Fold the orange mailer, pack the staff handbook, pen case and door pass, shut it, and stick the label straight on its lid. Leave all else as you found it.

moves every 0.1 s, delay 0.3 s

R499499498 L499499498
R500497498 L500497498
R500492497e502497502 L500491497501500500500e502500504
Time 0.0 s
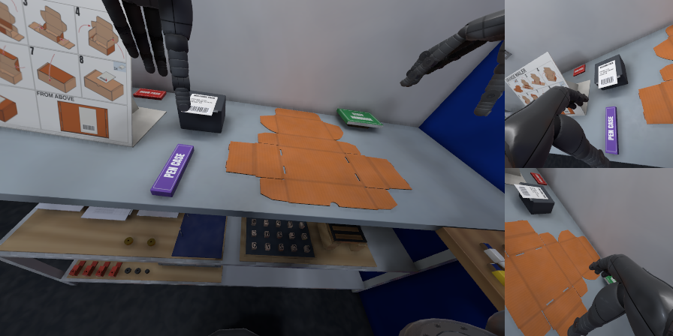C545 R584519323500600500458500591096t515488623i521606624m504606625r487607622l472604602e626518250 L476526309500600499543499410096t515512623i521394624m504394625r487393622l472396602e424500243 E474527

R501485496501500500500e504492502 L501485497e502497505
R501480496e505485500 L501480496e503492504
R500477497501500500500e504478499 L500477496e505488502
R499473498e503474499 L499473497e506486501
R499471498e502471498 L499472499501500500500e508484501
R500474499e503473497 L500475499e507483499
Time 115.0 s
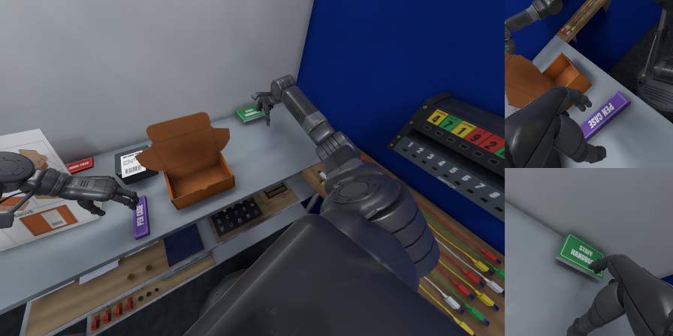C551 R515619428498600506465494594096t516487623i523606624m506606625r490540566l479539559e564590338 L400622306500600500404500470072t515497625i523410626m506410625r490460566l479461560e382571226 E458549

B497455537
B497465530
L496500497 B498478519
hold
hold
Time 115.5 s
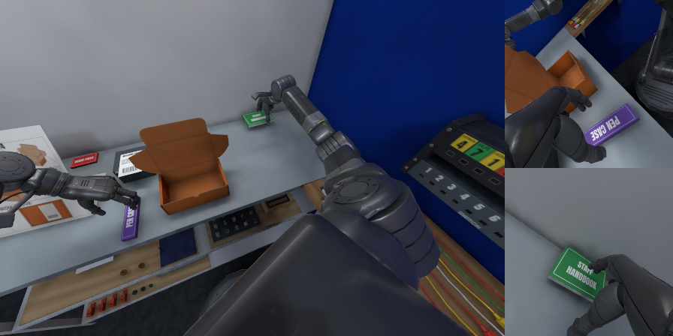C551 R513621428497600505465495594096t516487623i523606624m506606625r490540566l479539559e561590336 L398621305499600500404499471072t515497625i523410626m506410625r490460566l479461560e379571224 E458549

hold
hold
hold
hold
R501499499
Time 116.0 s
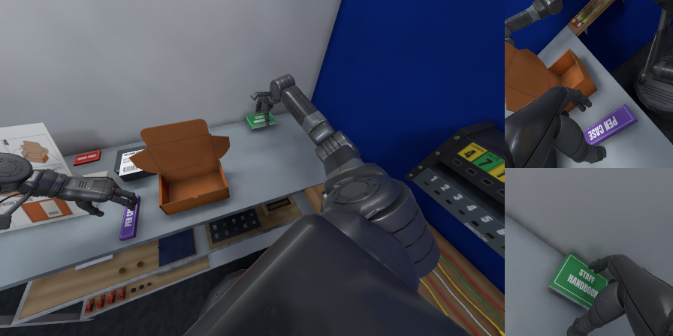C551 R514619428498600506465494594096t516487623i523606624m506606625r490540566l479539559e564590338 L399622306500600500405500470072t515497625i523410626m506410625r490460566l479461560e381571226 E458549

hold
hold
hold
E501499
E514495
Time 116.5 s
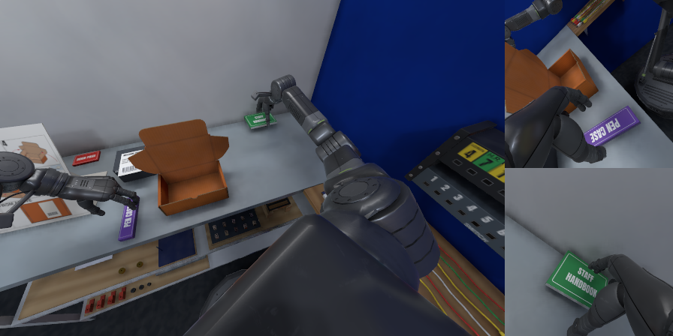C551 R514620428498600505465494594096t516487623i523606624m506606625r490540566l479539559e563590337 L399621306500600500404500470072t515497625i523410626m506410625r490460566l479461560e380571225 E458549

E536488
E557481
E560480
E543486
hold
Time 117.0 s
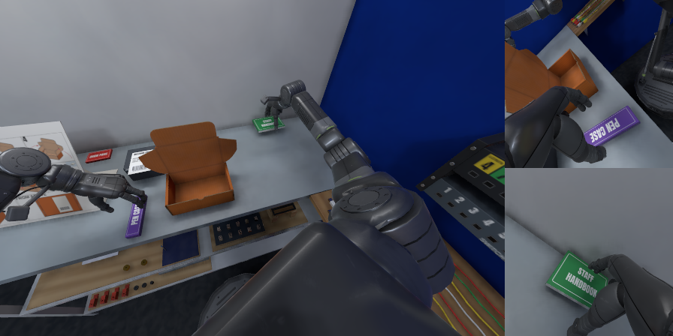C549 R537621424498600505476494597096t516487623i523606624m506606625r490540566l479539559e575591328 L408622316500600500402500482072t515497625i523410626m506410625r490460566l479461560e381571238 E464547

hold
hold
hold
hold
hold
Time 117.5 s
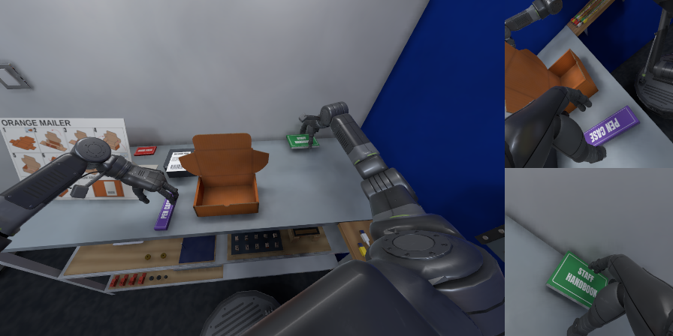C546 R566622416499600506491494599096t516487623i523606624m506606625r490540566l479539559e589592315 L423623328500600500400500496072t515497625i523410626m506410625r490460566l479461560e384572255 E473544

Ri500501500
Rt500497499i500505498m500502499r500500502
Rt500489495i499514493m499509495r499501514l501497506
Rt499482489i498518489m498513491r496527543l499508531
Rt499480486i498518487m498521485r495568545l494544545
Rt499486488i499515487m499515488r497587523l488581523
Rt500493493i499505493m499511491r500562501l489577496
Rt500497497i500505494r503526492l494547478
Rt498499499r502511493l501516486
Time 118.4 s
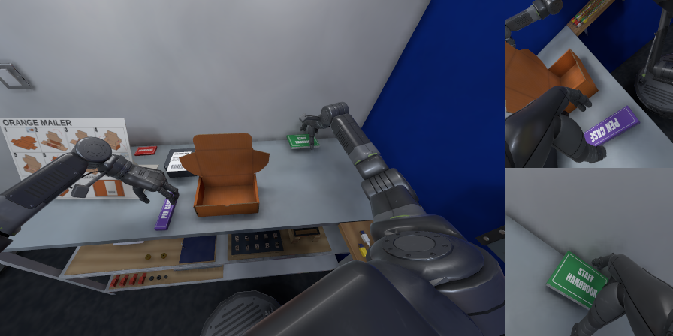C546 R566622416499600506491494599096t515468611i521623615m504623614r486580615l476559601e589592315 L423623328500600500400500496072t515497625i523410626m506410625r490460566l479461560e384572255 E473544

R499501499t500503502i500496503m500497503r501500502l505494505
R498510499501499500500t501509507i500489509m500491508r500493507l504491509
R497520499502498500500t501512509i500488510m500488510r500489509l502489510
R498521498502498500500t501511508i500488508m500488509r500489508
R499518497502499500500t500508505i500494504m500495504r500495504
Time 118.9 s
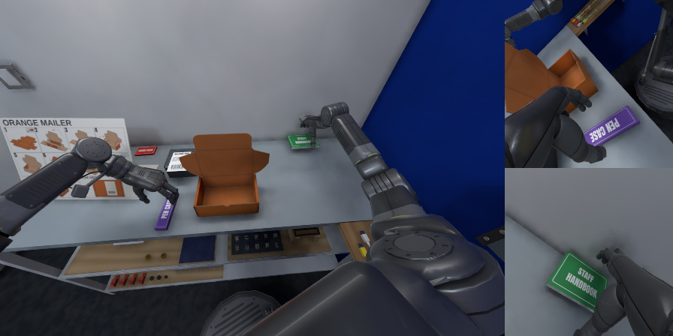C546 R565622416499600506491494599096t514465608i521627609m504629610r488627608l471619591e589593315 L423623328500600500400500496072t515497625i523410626m506410625r490460566l479461560e384572255 E473544

R500513496t500505503i500496503m500495504r500497502
R499511497t500503502i500500501m500499500
R499509498t500502501i500495502m500495502
R499508498t500496498i500499501m500498501
R500507495t500501500i500499500
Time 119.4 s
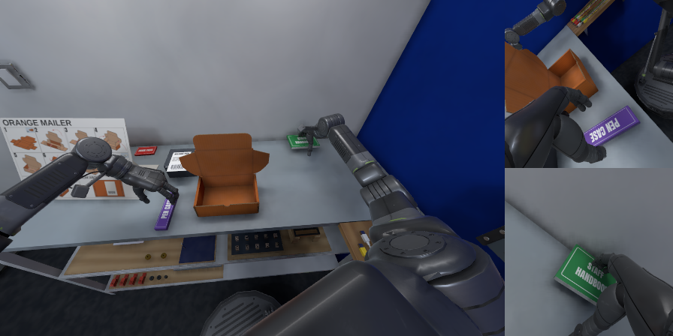C546 R565632415499600508489492599096t515479618i521614620m504616620r488615617l472609599e589597312 L423623328500600500400500496072t515497625i523410626m506410625r490460566l479461560e384572255 E473544

R500507493t500510503i500494502m500497501
R501506490t500524506i500487504m501492502
R501505488t500525505i500485504m501489502
R501504488t500516503i500488504
R500504490t500503501i500492503m500493502
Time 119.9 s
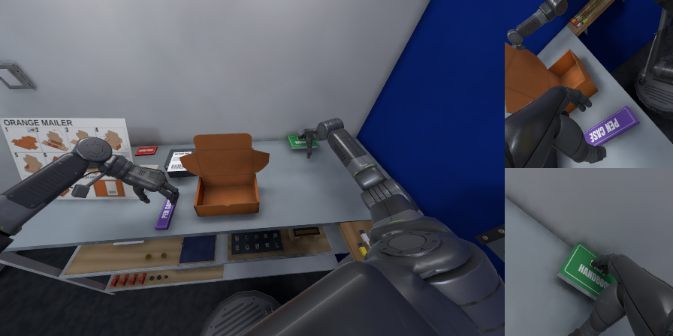C546 R565634415499599511489489599096t515484620i521613620m503618619r488614617l472608599e591598311 L423623328500600500400500496072t515497625i523410626m506410625r490460566l479461560e384572256 E473544

R500502493498500500500t500496500i500494502m500496502
R500499497499500500500t500477495i500505498m500501502
R500495504501500500500i500506498
R499492511502500500500i500507497
R498491520504500500500i500503499
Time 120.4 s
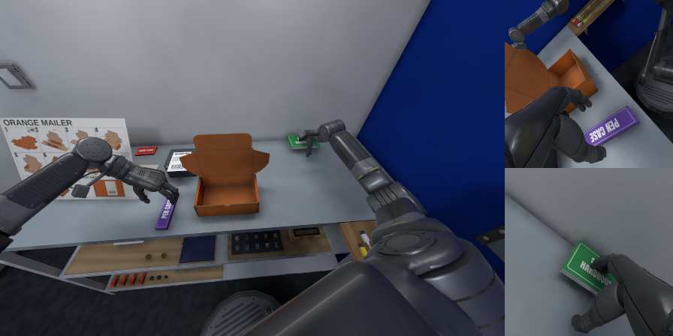C546 R565633412498599512489488599094t515501624i521607622m504612621r488614617l472609599e593598308 L423623328500600500400500496072t515497625i523410626m506410625r490460566l479461560e384572256 E473544

R497494525504500500500i500499500
R497498522
R498500515
R499499506501500500500l499503498
hold
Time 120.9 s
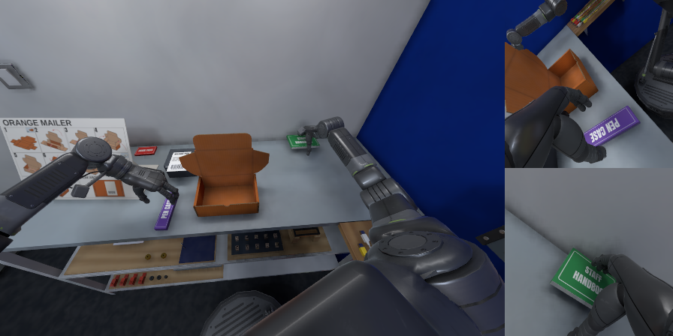C546 R564631421498599517489483598096t515481619i521613620m504614622r488614617l472609599e586597314 L422623328500600500400500496072t515497625i523410626m506410625r490460566l479461560e384572255 E473544

Rm500501499
Rl500500499
hold
hold
Rl500501500
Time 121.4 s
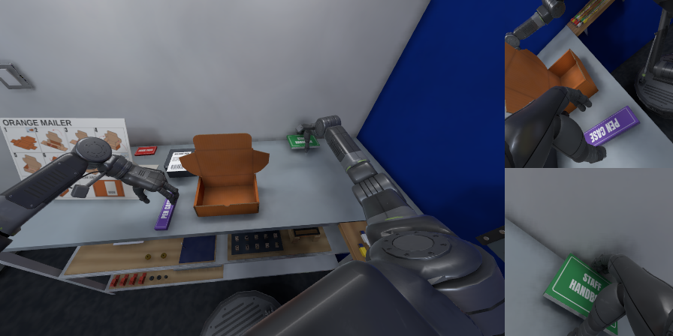C546 R564632424498598517489483598096t515481619i521612620m504613622r488614617l471611597e585597316 L423623328500600500400500496072t515497625i523410626m506410625r490460566l479461560e384572255 E473544

R501498499l501499501
Rl500500501
hold
hold
R518495489498502500500m499502499
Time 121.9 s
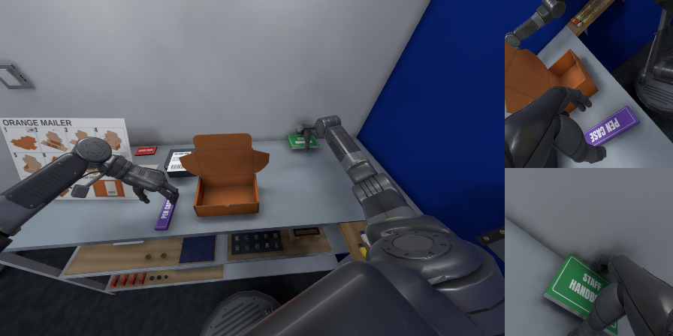C546 R564632424498598517489483598096t515481619i521612620m504613622r488614617l472610598e585597316 L423623328500600500400500496072t515497625i523410626m506410625r490460566l479461560e384572255 E473544

R535492480496503499500
R538492477496503499500m500501500
R530495479496503500500m500499500
R524496481496503500500
R523497481496502500500
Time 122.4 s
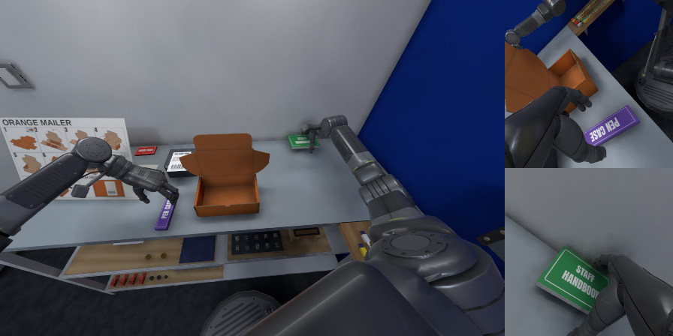C546 R574630419499599514491486599096t515481619i521612620m503614621r488614617l472611598e593594311 L423623328500600500400500496072t515497625i523410626m506410625r490460566l479461560e384572255 E473544

R526499478496503500500
R528502476496504500500
R519508482497504500500
R507514491
R499514497
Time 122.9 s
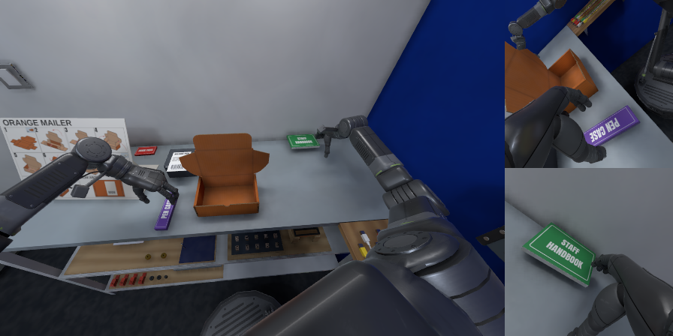C546 R589630407500600507498493600096t515481619i521612620m504613621r488614617l471611598e603591303 L422623328500600500400500496072t515497625i523410626m506410625r490460566l479461560e384572255 E473544

R496510498500501499500
R494504498500502499500
R491500496500502500500
R489498493500503500500
R487498489500504500500
